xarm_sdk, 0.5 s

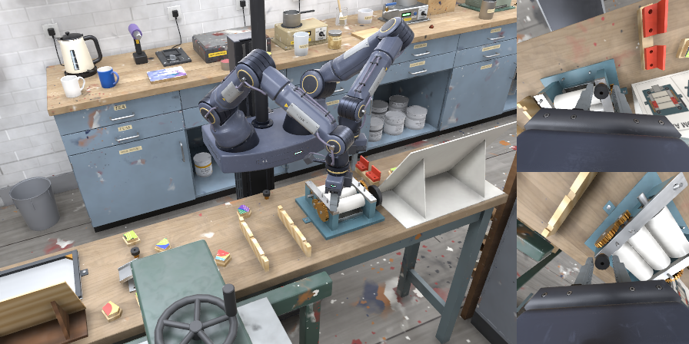R 540 4 114, 0 0 -100, -75 66 0, 35. L 384 142 113, 0 0 -100, 35 94 0, 35. Base. Camera 1437 -579 964, -77 29 -57, 38 92 -5
right.set_servo_cartesian([540.3, 3.7, 114.5, 179.9, 0.1, -131.0])
right.set_gripper_position(272)
left.set_servo_cartesian([383.9, 142.1, 112.8, -180.0, 0.3, 159.8])
left.set_gripper_position(272)
base.move(0.0, 0.0, 0.0)

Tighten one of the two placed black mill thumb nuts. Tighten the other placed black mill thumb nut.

right.set_servo_cartesian([539.8, 3.5, 113.8, 179.8, 0.0, -103.5])
left.set_servo_cartesian([384.3, 141.4, 112.6, -179.8, 0.2, 187.3])
base.move(0.0, 0.1, 0.0)
